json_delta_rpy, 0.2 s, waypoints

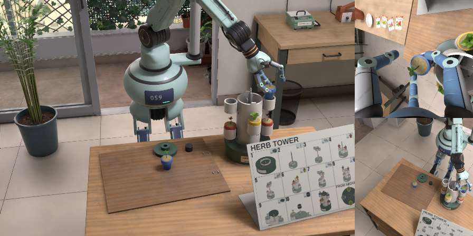R 521 405 324, 20 53 -82, -29 -77 -57, 60, tips 0 -44 146, 31 17 149, -30 16 148. Base. Camera 2030 -200 1142, -85 12 -52, 16 99 -2

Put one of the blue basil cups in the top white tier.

{"arm": {"position": {"x": 0.0, "y": 0.0, "z": -23.0}, "rotation": {"roll": 0.0, "pitch": -0.1, "yaw": 0.0}, "grip": 0.32, "thumb": {"thumb_x": 0.0, "thumb_y": -0.2, "thumb_z": 0.0}, "index": {"index_x": -3.2, "index_y": -0.4, "index_z": -0.7}, "middle": {"middle_x": 3.6, "middle_y": -0.8, "middle_z": -0.6}}, "base": {"forward": 0.1, "left": -0.2, "turn_left": 0.0}}
